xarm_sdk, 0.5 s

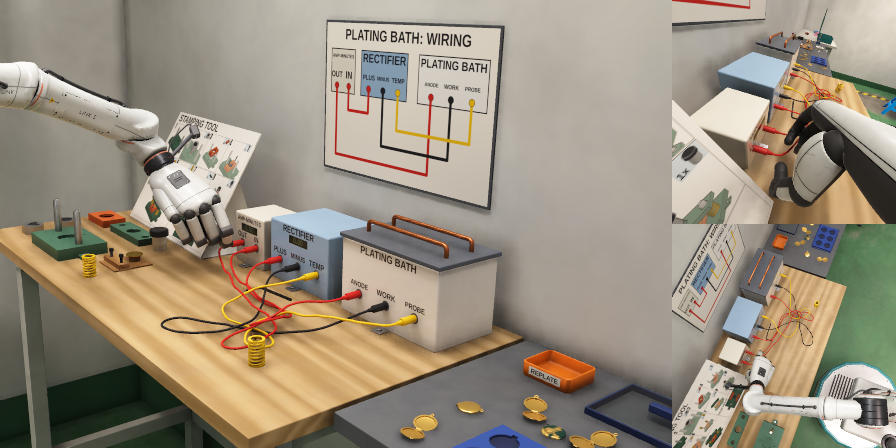R 728 52 849, 38 -2 -92, -6 -100 0, 21, tips 23 37 155, 24 97 157, 9 61 106, -14 57 94, -31 56 85. Base. Camera -62 -1312 1323, 61 75 -26, 78 -62 2
arm.set_servo_cartesian([728.0, 51.7, 849.0, -180.0, -22.3, -3.7])
arm.set_gripper_position(130)
arm.move_thumb(23.3, 37.0, 154.8)
arm.move_index(23.7, 96.8, 157.1)
arm.move_middle(9.2, 61.4, 105.6)
arm.move_ring(-13.9, 56.9, 94.1)
arm.move_little(-30.5, 55.7, 84.9)
base.move(0.0, 0.0, 0.0)

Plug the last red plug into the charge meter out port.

arm.set_servo_cartesian([670.8, 46.0, 915.4, -180.9, -33.0, -7.5])
arm.set_gripper_position(283)
arm.move_thumb(22.0, 20.5, 176.2)
arm.move_index(20.7, 112.8, 178.1)
arm.move_middle(9.1, 61.4, 105.8)
arm.move_ring(-14.0, 56.8, 94.1)
arm.move_little(-30.3, 55.7, 84.9)
base.move(0.2, 0.0, 0.0)
